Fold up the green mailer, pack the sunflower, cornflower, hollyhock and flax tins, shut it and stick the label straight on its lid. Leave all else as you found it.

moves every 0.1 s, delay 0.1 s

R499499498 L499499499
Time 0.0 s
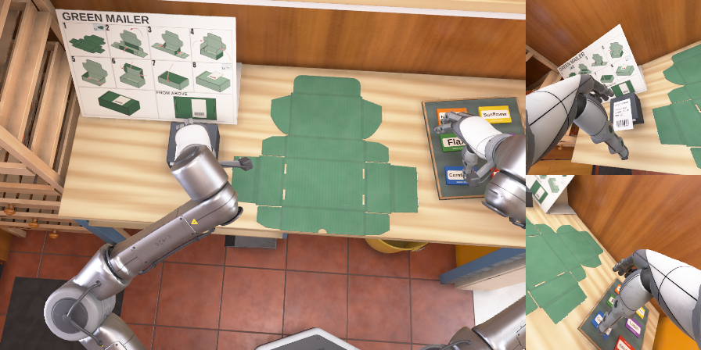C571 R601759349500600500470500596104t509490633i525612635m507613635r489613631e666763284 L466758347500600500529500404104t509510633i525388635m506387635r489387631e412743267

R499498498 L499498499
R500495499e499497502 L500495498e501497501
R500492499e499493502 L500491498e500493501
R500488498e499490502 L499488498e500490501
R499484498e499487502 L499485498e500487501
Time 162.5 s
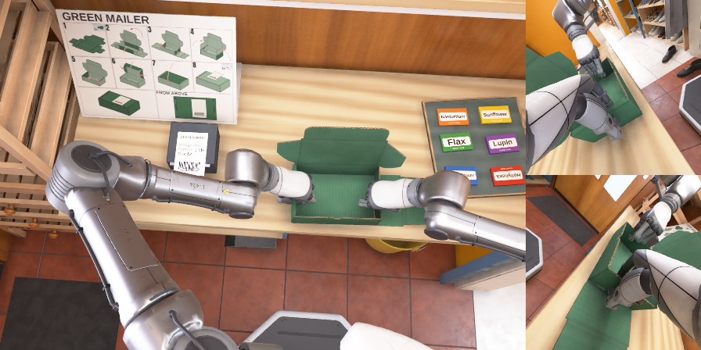C571 R568808334500598518400499509000t519545622i519562624m507549566r490533579e661739274 L518804335509600501400509502002t517465623i521445620m507449568r489453560e420706317

L496506498498499488500t504470486
L497506498498499492500t504470486
L497507498t504471486i503513490
Lt504471486
L498507498t504471486
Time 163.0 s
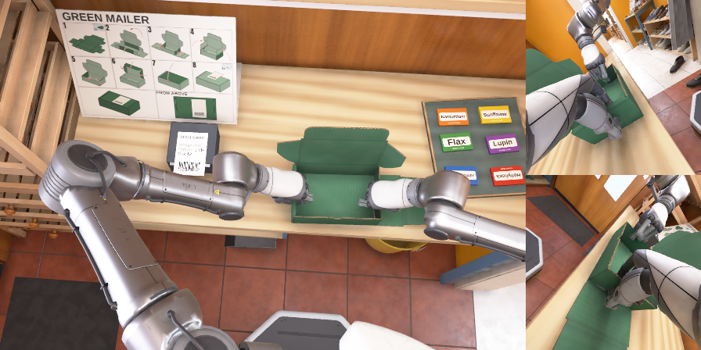C571 R568808334500598518400499509000t519545622i519562624m507549566r490533579e661739274 L517804335522598501402522502002t517464624i520443621m507449568r489453560e419704317

Lt503471486i503514490
Lt503473487i503512491
L498509498499499499500t503475488i502510492
L498510498t503476489i502509493
L498511498498500499500t503477490i502508494
Lt503478491i502507495
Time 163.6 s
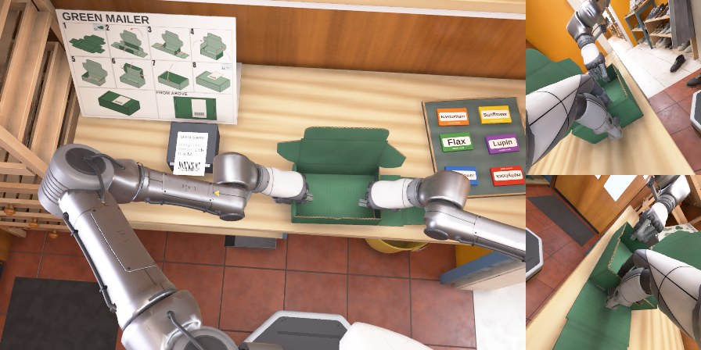C571 R568808334500598518400499509000t519545622i519562624m507549567r490533579e661739274 L517804335521598501402521502003t517464624i520442621m507449568r489453560e418705316

Lt503479491
Lt502479491i501507495
Lt502480492i500506496
L499513498498499500500t502480492
L499515498t502481492i501505496
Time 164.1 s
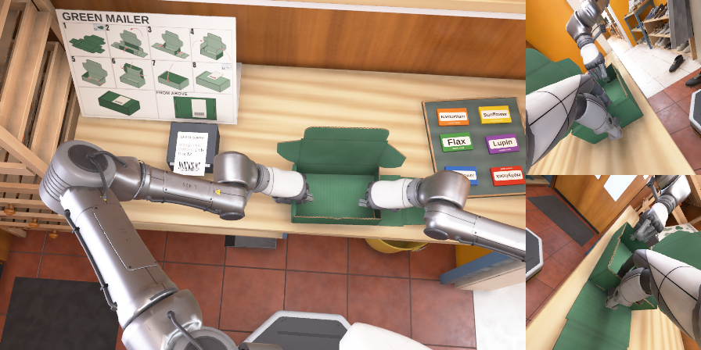C571 R568808334500598518400499509000t519545622i519562624m507549567r490533579e661739274 L517804335521598501402521503003t517464624i520442621m507449568r489453560e419704317

Lt502481493
Lt502481493
Lt502481493i501505497
Lt502482493
Lt503477491i502508495
L499512498t503471488i503514491
L499511498t504471487
Lt504471487
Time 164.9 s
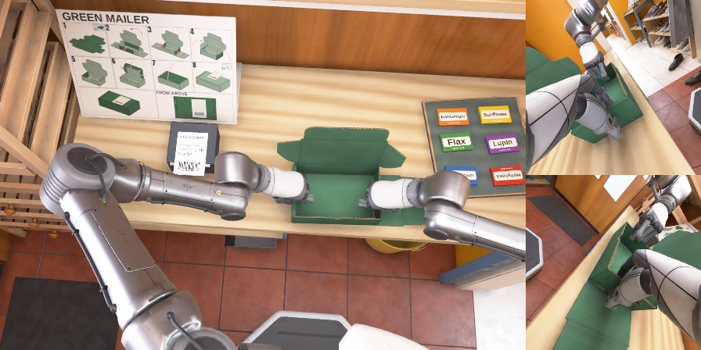C571 R568808334500598518400499509000t519545622i519562624m507549566r490533579e661739274 L517804335519598501402519502002t517464623i520443621m507449568r489453560e418705316

L499511498t504471487
Lt504471487
Lt504471487
R501507498t500501500r500501502 Lt504471487
R500504498i500499500r500500501 L499511498498500498500t504471487
R500501498t500499500i500501500m500500501r500500499 Lt504471487
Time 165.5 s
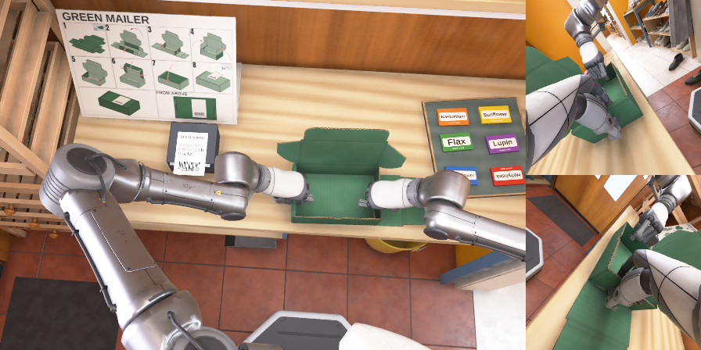C571 R568808334500598518400499509000t519545622i519561624m507549566r490533579e661739274 L517804335519598501402519502002t517464623i520443621m507449568r489453560e418705316

R499499499r500500499 Lt504471487
R499493499t500499500i500501500 Lt504471487
R499480498t500499500i500502500 Lt504471487
R502470498500500500500t499493500i499504500m500499503r500503498 Lt504471487
R507466499498500501500t498488500i499507500m500498505r500504499 Lt504471487
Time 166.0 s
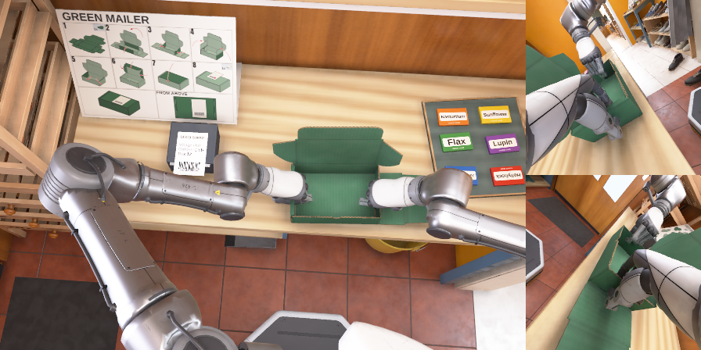C571 R568802333501598518400499509000t518543622i519564624m507549567r490533579e662737275 L516805335519598501402519502001t517464623i520443620m507450566r489453560e418705316

R515468500496501504500t498487500i499509500m500499507r499505497 Lt503472487
R532473502492503509500t498488500i499511499m500500507r499506496 Lt503472487
R544480504490506512500t498489500i498511499m500500507r499504497 Lt503472487
R544489506491512511500t498489500i498511500m500500505r500503498 Lt503471487
R537500507493518507500i499506500m500500503r500503498 Lt503471487
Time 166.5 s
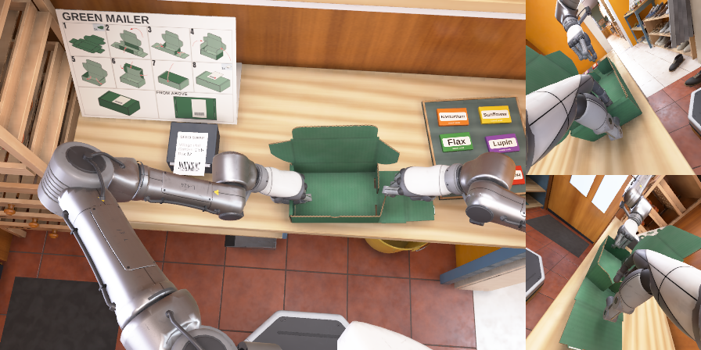C571 R584788333487599506403486520024t515523622i517580623m507547578r489541573e675718268 L517805335520598501402520502001t517464622i520443620m507450565r489453560e418705316

R531509509495523503500i500502500 Lt503472488
R525515508497525500500m500500501 Lt503472488
R522518508498527499500 Lt503472488
R521519508499527499500 Lt503472488
R519521507499525499500 Lt503472488
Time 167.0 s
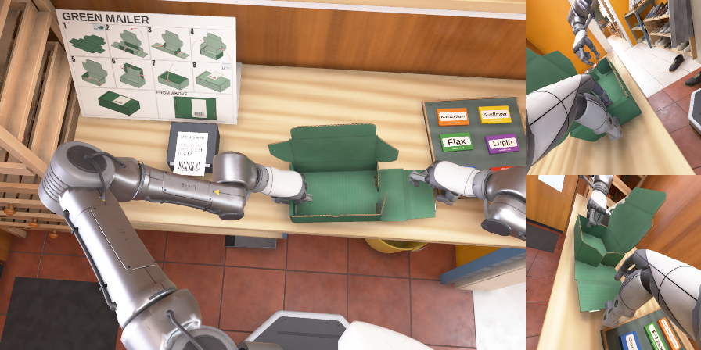C571 R597794337487599505420487558029t515519622i517582623m507547580r489544572e678721258 L517805335520598501402520502001t517464622i520443620m507450565r489453560e418704316

R515523505499521498500 Lt503472488
R508528503500513499500 Lt503472488
R502528502501506499500 Lt503472487
R499518501 Lt503472487
Lt503472488
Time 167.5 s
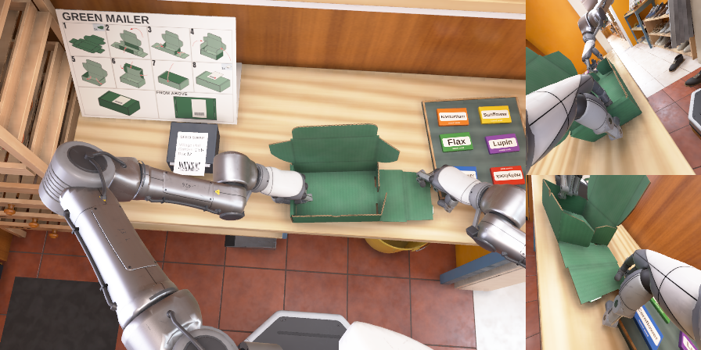C571 R602807339490599506437489577029t515519622i517582623m507547580r489544572e673738248 L517805335520598501402520502001t517464623i520443620m507450566r489453560e419704316

Lt503472488
Lt503472488
R499502501 Lt504472488
R498505504500499500500 Lt504472488
R496508507500498500500i499500501 Lt504472488
R496510508500498500500 Lt504472488
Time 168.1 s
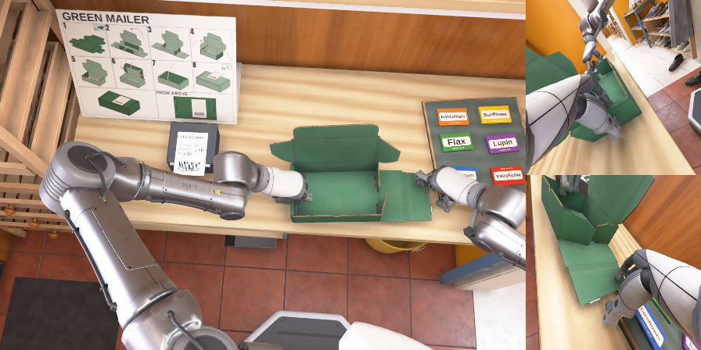C571 R601808340490599507437488576029t515519622i517582623m507547580r489544572e672740249 L517805335520598501402520502001t517464623i520443620m507450566r489453560e419705316

R496509507500498500500 Lt504472488
R497505503 Lt504472488
Lt504472487
R499502500i499505501 Lt504472487
Lt504472487
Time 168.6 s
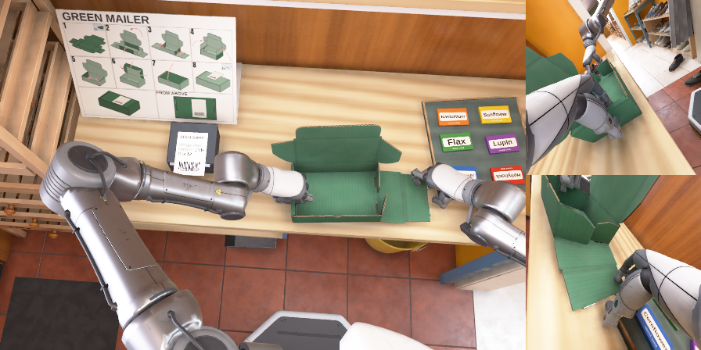C571 R600811343489599507435488575027t515519622i517579623m507547580r489544572e671740252 L517804335520598501402520502001t517464623i520443620m507450566r489453560e419705317

Ri499506502 Lt504472487
R498503500i499506502 Lt504472487
R498504500 Lt504472487
Rt500501501i499506502 Lt504472487
Lt504472487
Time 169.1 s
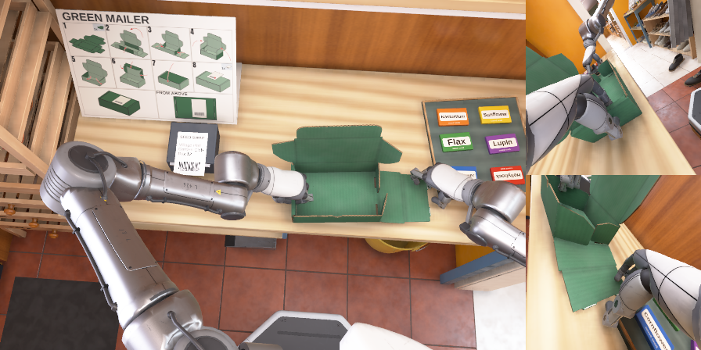C571 R600812343489599507435488575029t515519621i517581623m507547580r489544572e671741252 L517804335519598501402519502001t517464623i520443620m507450566r489453560e419705317

Lt504471487
Lt504471487
Ri499504501 Lt504472487
R497504499 Lt504472487
R493504499 Lt504472487
R489503499 Lt504471487
R487503499t500501502 Lt504471487
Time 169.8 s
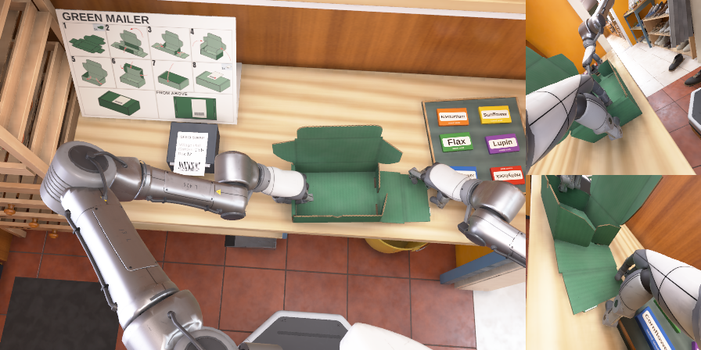C571 R599811343490599507435488575030t515520622i516584624m507547580r489544572e670741253 L517804335519598501402519502001t517464623i520443620m507450566r489453560e419704317

R491503499t500500501 Lt504471487
R494502498t500504500i500497500r500500499 Lt504472487
R496500498t501508499i501493499m500500497r500500497 Lt504472487
R497498498t501512498i502489498 Lt504472488
R497495498t501513498i502489498m500500496r500500497 Lt504472488
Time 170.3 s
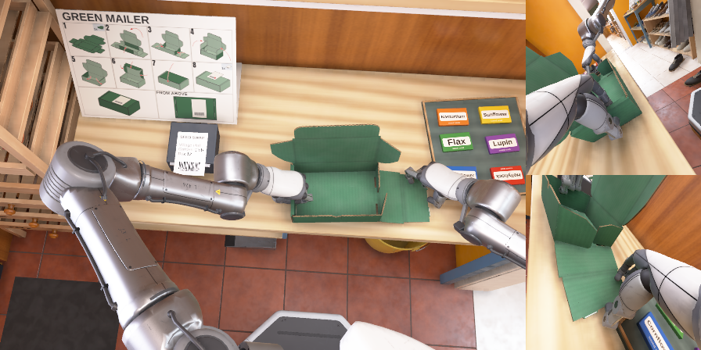C571 R597811343490599507434488574031t514517623i517581624m507547579r489544570e669743253 L517805335520598501402520502001t517464623i520443620m507450566r489453560e418704316

R496491499t501511498i501494498m500500497r500500497 Lt504472487
R493486500t501508498i500501500m500500497r500500497 Lt503472487
R490483500t500505499i499504501m500500497r500500497 Lt503472487
R487482499i499506502m500500497r500500497 Lt503472488
R485483499t501505499i499506502r500501498 Lt503472488
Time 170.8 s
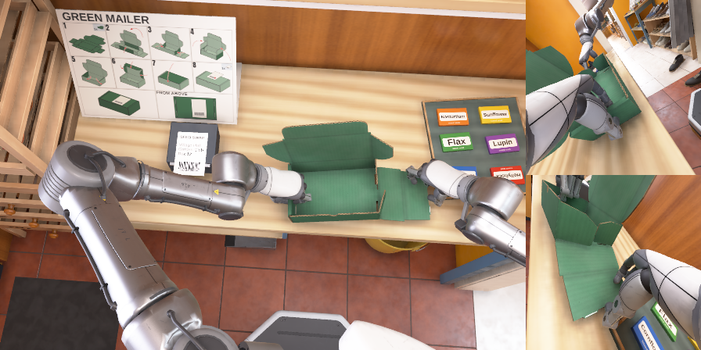C571 R595805343490599507434488574028t514516623i518574621m507547574r489544565e670741253 L516805335520598500402520501000t517464622i520443619m507451565r489453560e418704316

R483485499i499505502m499500500r500501500 Lt503472488i502512494
R483488499t501505499i499505502m500500502r500501502 Lt503472488
R490493499m500500503r500500503 Lt503472488
Rm500500503r500499503 Lt504472488
Rm500500503r500499503 Lt504472488
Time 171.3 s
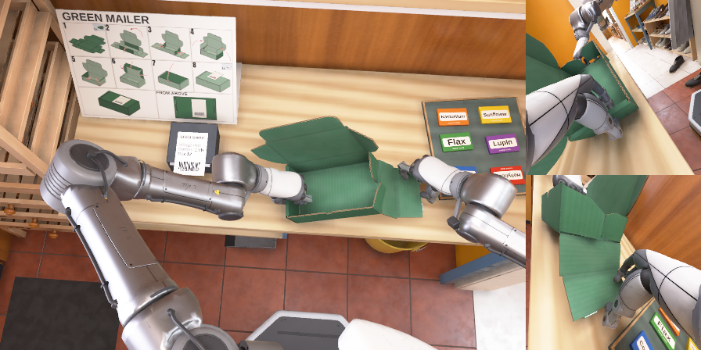C571 R589800343490599507434488574029t514517623i517577622m507547575r489544566e669742255 L516806335521598500402521502000t517464622i521443619m507451567r489453560e419704317

L502504498500500501500t504472488
Rt500503499i499504501m500500502r500500502 Lt504472488
R498499499 Lt504472488
R499500499 Lt503475489i501511495
R502502499m500500501 L502503498t503478491i501508497
R505504499 L502501498t502481493i500506499
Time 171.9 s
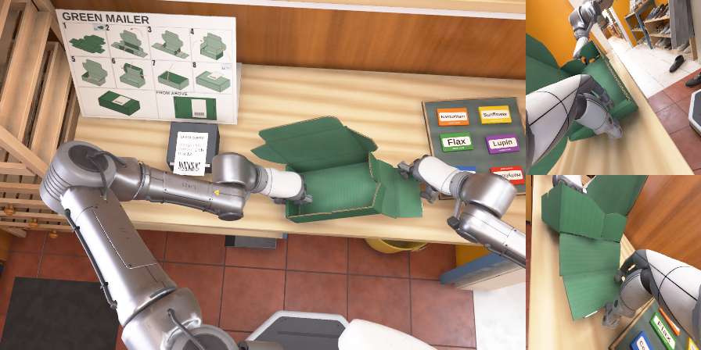C571 R589799343489599507434488574029t514517623i517578622m507547578r489544569e669742255 L516806335521598500402521502000t517463623i521442619m507451568r489453560e419705316

R506505499r500500501 L502500498t502482494i500504500
R506505498 L502500498t502484494
R506505498 Lt502485495i501504499
R505506499 Lt502486495
R504507499 Lt502487495i501503498
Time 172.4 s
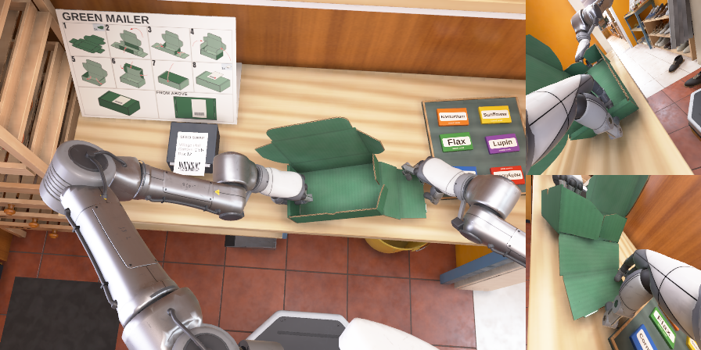C571 R593802343489599507434488574029t514518623i517579622m507547579r489544570e670741254 L517805335520598500402520502000t517462623i520441621m507451567r489453560e419705316

R504507499 L501501498t501488495
R504507499 Lt501488495
R503507499 Lt501488495
Lt501489496
R500501499 Lt501489496
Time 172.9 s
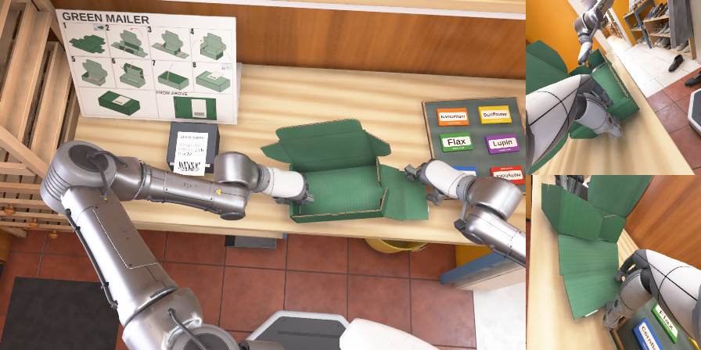C571 R595806343489599507434488574029t514518623i517580622m507547579r489544570e670741253 L517805335520598500402520502000t518462623i520441621m507450567r489453560e419705316

Lt501489496
Rt500502499i500501501r500500499 Lt501489496
Lt501493497i500502499m500501501
Rm500500499 L499501498499499501500t500498500i500501500m500500501
L499500497499498503500t500501500i500499500
L499499497499497503500
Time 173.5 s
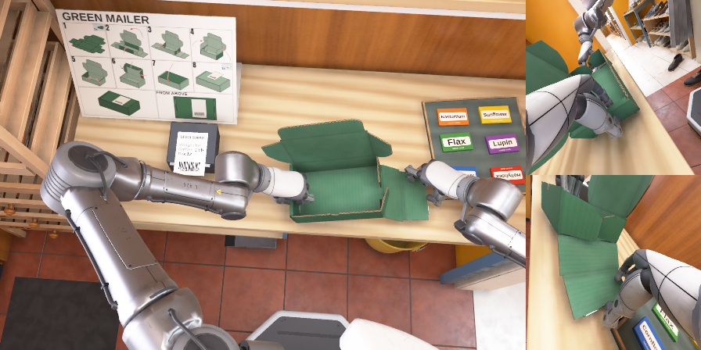C571 R595806343489599507435488575029t514519622i517580623m507547578r489544569e670741253 L517805335518598500402518501001t517463623i520440621m507449567r489453560e418705316

L499498497500497503500t500501500i500499500
L500497498501498503500t500500499i500499500
Rt500502500m500500501 L502496499501498504500t500503499i500496500r500500501
L504496500501498505500t499507498i499491501m500502505r500502504
L505496501501499505500t499510498i498487502m500501506r500501505e502509499
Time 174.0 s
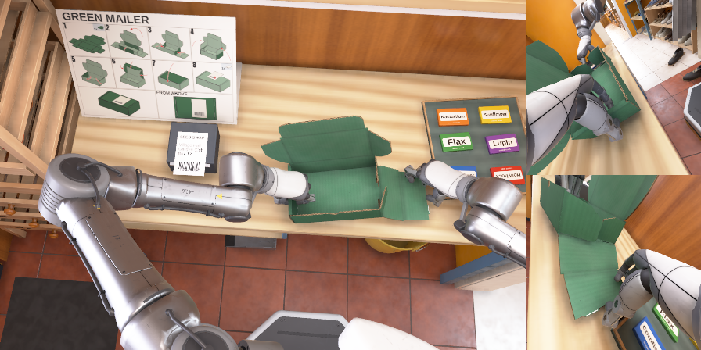C571 R595806343490599507435488575029t514519622i517580623m507547578r489544569e670741253 L517804335511599501401511497008t517467623i520437621m507450568r489453561e415710313

L504496501502499505500t498513498i497485502m500502508r500501506e503508500
Rr500500501 L504496500502498505500t498514499i497486502m500501507r500501506e504504502
Rt500501500i500501500m500500502r500500502 L504496500502498505500t497515502i498487505e505503503
L505496501502499505500t497515506i499489508m500501504r500502504
L505496501502499505500t498508510i500489510
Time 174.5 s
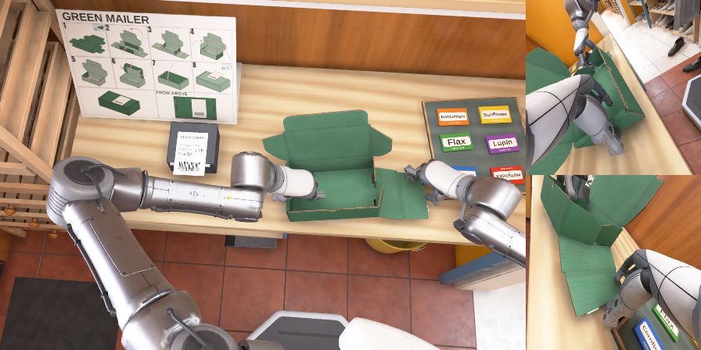C571 R595806343490599506435488575028t515520622i517581623m507547580r489544571e670741253 L519802336500600505400501494041t513490624i516413628m507453579r489456570e417714313

L504496501502498504500t498504510i500490508
Rt500500499 L503497501501498503500t498505506i500491504
L503498500501499503500t499506503i500491501
L503499500t499504501i500495500
L503500499
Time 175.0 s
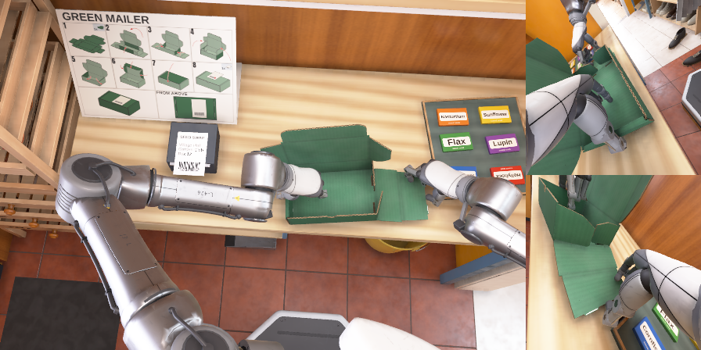C571 R595806343490599506435488575028t515520622i517581623m507547580r489544571e670741253 L521801337494600507400495492056t510499634i516399635m507453580r489457571e420715314

L503500499
L503500499
L504501499
Rt500500501 L504502499t500499500
L503504499
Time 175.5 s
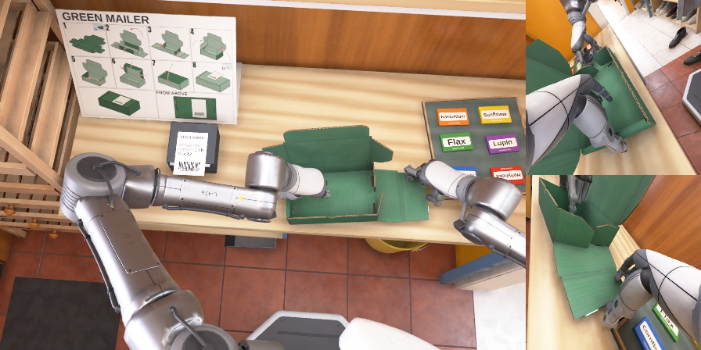C571 R595806343490599506435488575030t514518622i517581623m507547580r489544571e670741253 L523801337494600507400495492060t510502634i516398635m507453580r489457571e421716315

L502508499t500497500
Rt501503500 L501512499t501495500
L500514499
Rt501504499 L500514499t500496500
L500513498t500497501
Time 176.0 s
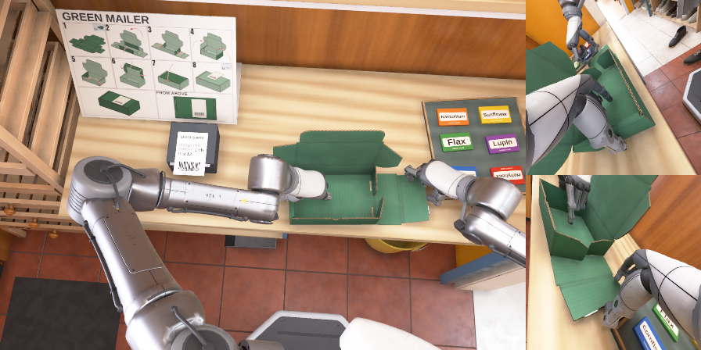C571 R595806343490599506435488575030t514518623i517581623m507547580r489544571e670741253 L524807337494600507400495492057t510499633i516398635m507453580r489457571e423720315

Rt501504499 L500511498t500498501
L499511499
L499511499
Li501499500
Li502499500
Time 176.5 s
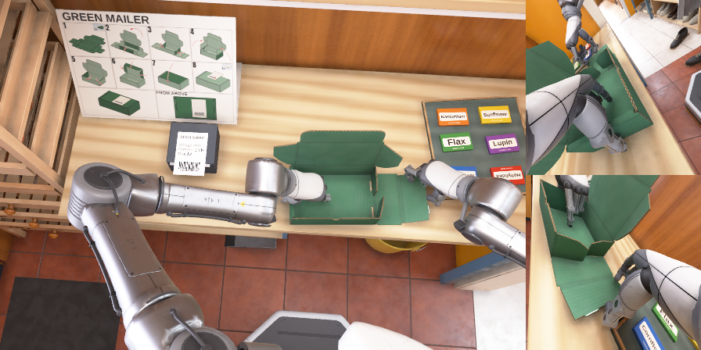C571 R595806343490599507434488575029t514519622i517581623m507547580r489544571e670741253 L524809337498600507400498492058t510501634i515399635m507453580r489457571e423722314

hold
R497498500t501504500 Lt501496501
R493492500
R489487500 Li502499501
R486486499 Lt501495501
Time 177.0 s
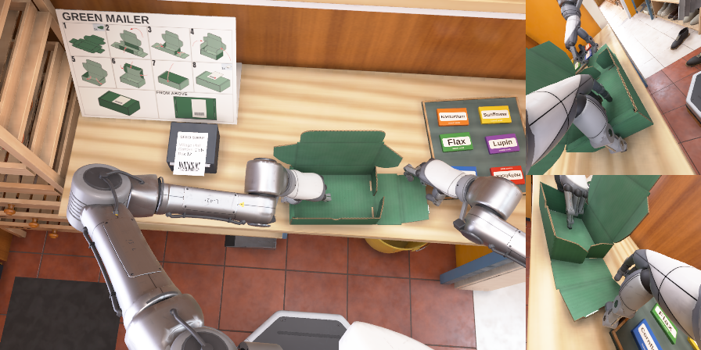C571 R594804343490599507434488574030t514518622i517581623m507547580r489544571e670741254 L524809337498600507400499492058t510501634i516399635m507453580r489457571e422723313

R484488499t501506499
R482490499t501507499
R483493499 Li503498500
R489498499
Rt501507500
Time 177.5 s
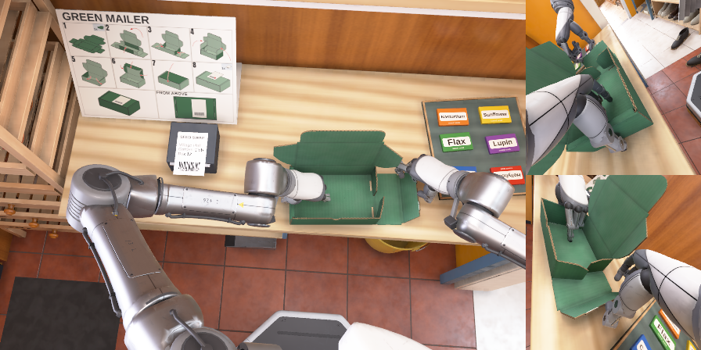C571 R587798343490599506434489574029t515519621i517581623m507547580r489544571e668742257 L524809337499600508400499492057t510500634i516399636m507453580r489457571e422723313

hold
Rt501504501
hold
Rt500501501 Li502498500
R502499500t500499502i500502501
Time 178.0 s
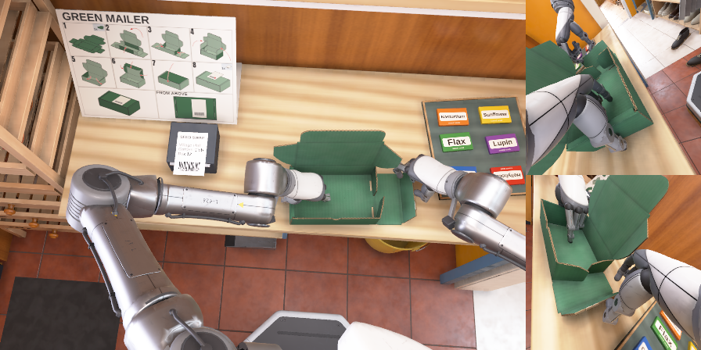C571 R586798343490599506434488575025t515523622i517581623m507547580r489544571e667743257 L524809337499600508400499492057t510499634i516398635m507453580r489457571e422723313

R508492500t499497503i499504503
R510486496499503499500t499496503i499503502
R502487484498512498500t499496502 Lt500497500
R493490473497521496500t499497501 Lt500498500
R487491468497525495500t500498500
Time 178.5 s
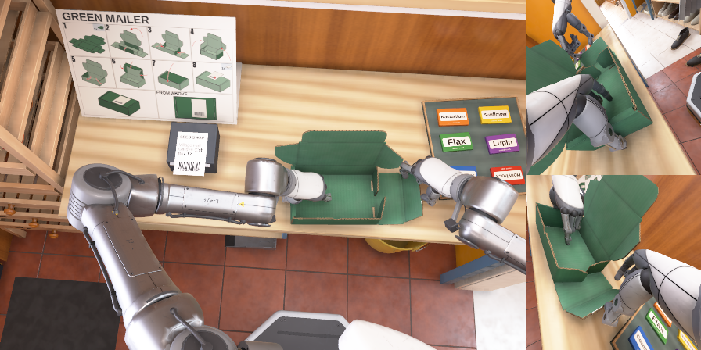C571 R588793338492600505443491582032t514518626i516585625m507547580r489544571e669742254 L524809337499600507400499492056t511497634i517396635m507453580r489457571e422723313

R484494468498526496500t500498499 Lt500501500i500502500
R483502473499527497500 Li500502501
R482509478499527498500 Lt500502500i500503501
R482514482499525499500t500500499 Li500504501
R484518486499522499500t500501499e460532491 Li500505501
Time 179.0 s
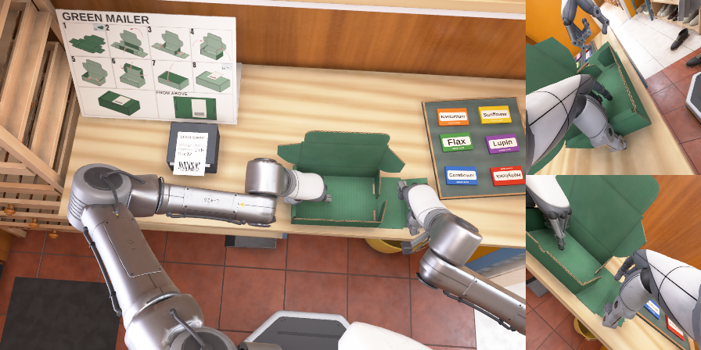C571 R580793324498600504488496599034t514516625i516585625m507547580r489544571e653764244 L524809336499600507400499493058t511498634i517395635m507453580r489457571e422723313

R489525492500517499500e469523491 Lt500501500
R490525498500510499500e478515494 Li500506501
R485515503500501499500e485508505 Lt500501500
R478504505500493499500 Li500507501
R475500504500488500500
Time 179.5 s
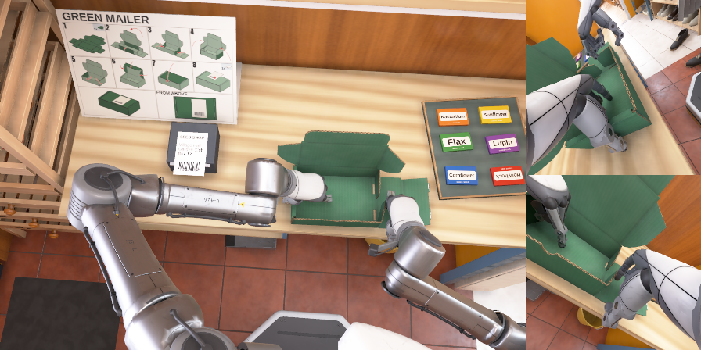C571 R572803323500600504506496600033t514517624i516585625m507547580r489544571e638775241 L524809336499600507400499493059t510500634i517396635m507453580r489457571e423723313

R476500500500485500500 Li500508501
R478500493500485500500 Li499508501
R481500486500486501500 Li499509501
R486500483500489501500
R492500485500492500500i501500500 Lt500499500
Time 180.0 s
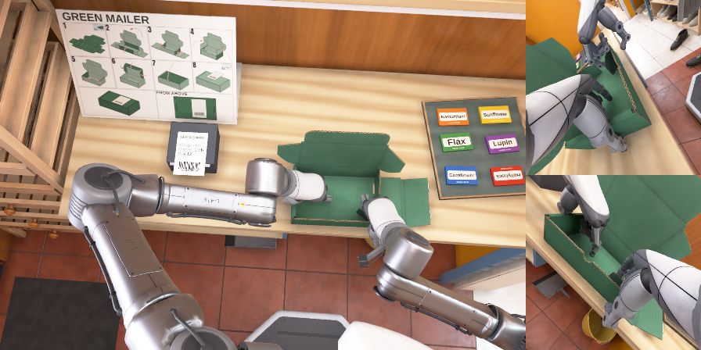C571 R560803320500600504481496598033t514517624i516585625m507548580r489544571e637774246 L525809336499600507400499493060t510501634i516396635m507453580r489457571e423723313

R496501490 Li500509502
R499502495499499501500m500499500 Li500510502
Lt500499500
Rm500499501
R503500503t501502499 Li500511501
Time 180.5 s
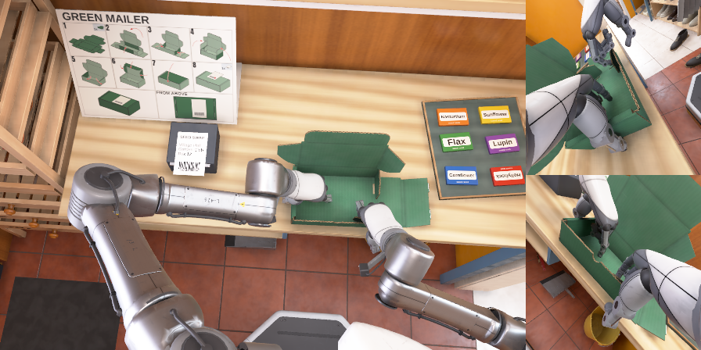C571 R559803317499600504476496597033t514517624i517585626m507547579r489544571e638774245 L525809336499600507400500493059t510500634i516397635m507453580r489457571e423723314

R510496512500501500500t501505498e508492510
R517490520500500500500t502509499
R520479517500496500500t500500502i500497500 Lt500499500i500512501
R521473512501491501500t499501501i500493498m500500498r500500498
R527479511503485502500t500503500i501490498m500500496r500500497
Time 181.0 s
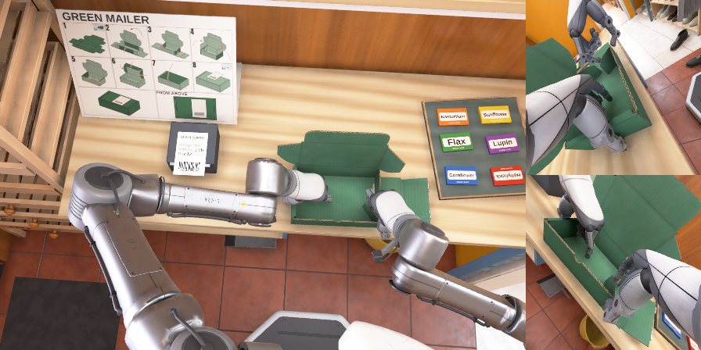C571 R566797323499600504472496596027t515522624i517584625m507547580r489544571e644769250 L525809336499600507400500493058t510500634i516397635m507453580r489457571e423723313

R535488513505479502500t500507499i501491498r500500497 Li500512502
R540493515506475503500t499496500i500499500m500500499r500499500
R538496514505477504500t500496499i500499500m500500503r500500503
R523497509503486503500t500499499r500500503 Li500512501
Rt500500499i500497500 Li500512501
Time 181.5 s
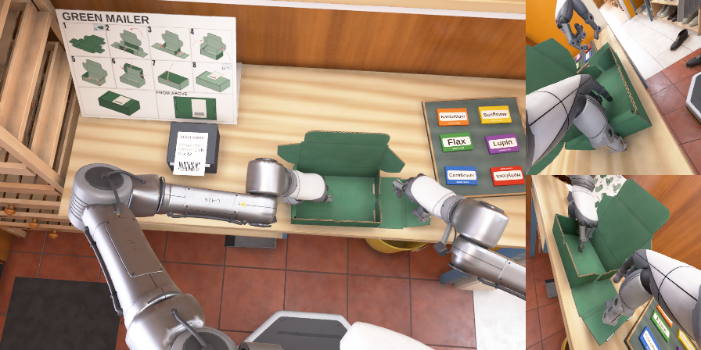C571 R584791330493599511439487578024t515521623i517576624m507547579r489543570e669745249 L525809336499600507400500493058t510500634i516398636m507453580r489457571e423723313

Rt500504499i501494498m500500499r500500499
Rt500502500i500501500m500501500r499500500
R506503501501498502500t500502500i500501500r499500500 Lt500499501
R526511506505490506500t500502500i499503501m500500501r500500501 Li500513502
R540518508508482509500t500502500
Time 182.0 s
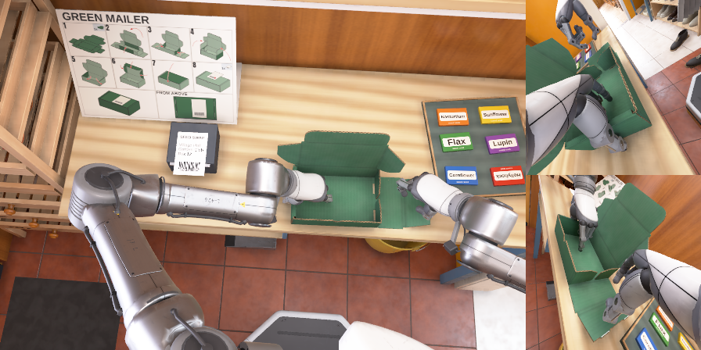C571 R586792331489599512435484574020t515525622i518574623m507547580r489544571e672741248 L525809336499600507400500493059t510500634i516397635m507453580r489457571e423723313

R536522504507480509500i500501500 Lt500500501i500512501
R523523500505481507500 Lt500495501i501509501m500500499
R512518498503485504500 Lt500491501m500500498r500499498
R508511498501489502500e491444557 Lt500490500m500500497
R507508496500490500500e484452555 Lt500493500i500509501m500500497r500500497
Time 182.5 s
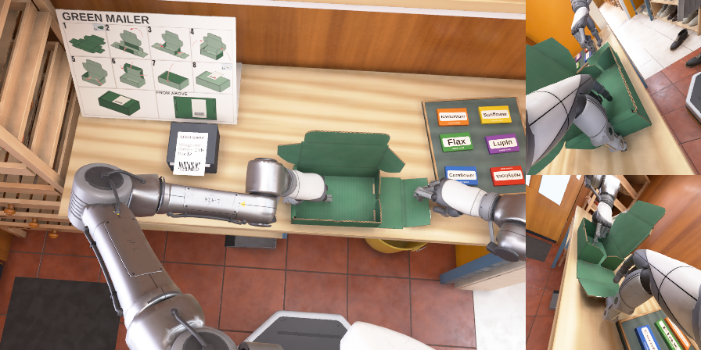C571 R598803332472595516418468548018t516526622i517575623m507547580r489544572e680712259 L525809336499600507400499493058t510498634i517396635m507453579r489456570e422723313

R506508495500488500500e481467547 Lt500496500r500500498
R502512494500483500500e475479547 Lt499498500m500500498r500500498
R497516490499478500500e472490545 Lt499498500m500500498r500499498
R488511492499480500500e477500533 Lt499498500m500500497r500499498
R478504495499487500500 Lt499498500i500508501m500500497r500499497
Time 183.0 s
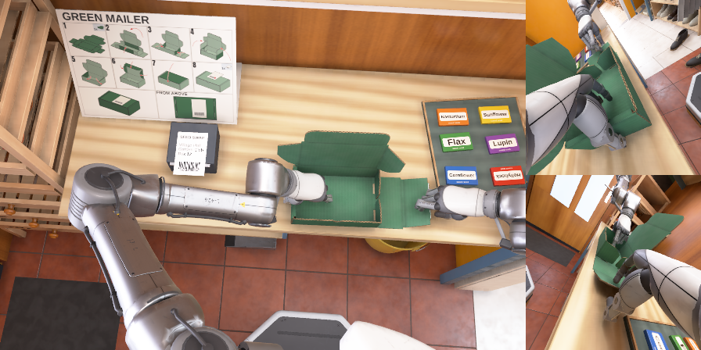C571 R598809328468594508408467519018t516526622i517575623m507547580r489544572e669698286 L525809336499600507400500493055t511496634i516397635m507453575r489455566e422723313

R474495498499494499500 Lt499500500i500506501
R476488500 Lt499502500i500505501m500499499
R479479501 Li500504501m500500501r500500501
R482473501 Lt499502500m500500502r500501502
R481471501 Li500504501m500500503r500501503
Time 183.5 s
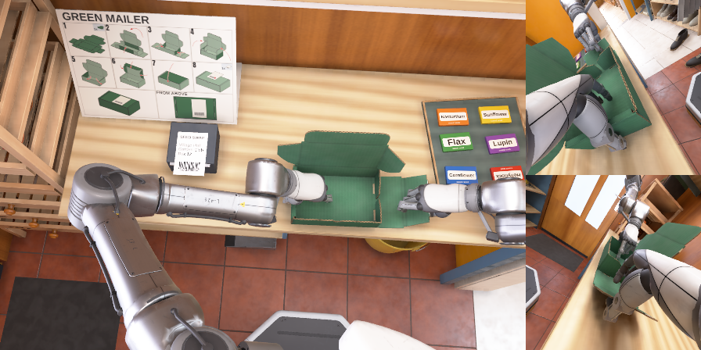C571 R587803327468595505406468514019t516526622i517575623m507547580r489544572e667696289 L525809336499600507400499493057t511498634i516396635m507453573r489455565e422723313

R479472501t500501500 Lt500502500i500503501
R476476501 Lm500500502r500500502
R473479501 Lt500499500i500505501m500500502
R470484501 Lt500495500i500509501m500501500
R468488501 Lt500493501i500510502m500500498r500500498
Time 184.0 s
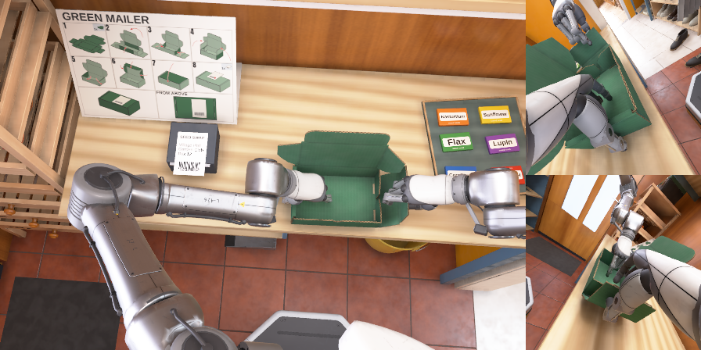C571 R575790328469595505406468514019t516525622i517575623m507547580r489544572e667690289 L524809336499600507400499493059t510499634i516396635m507453577r489456568e422723313

R466493501500500501500t501503499 Lt500494500i500511501m500500497r500500497
R465498501t501506499 Lt500495500i500511501m500500497
R475502501t501508500 Lt500497500i500509501m500500497r500499497
R489503500t502509500 Lt499499500i500507501r500499499
Rt502512500 Lt499500500i500506501m500499500
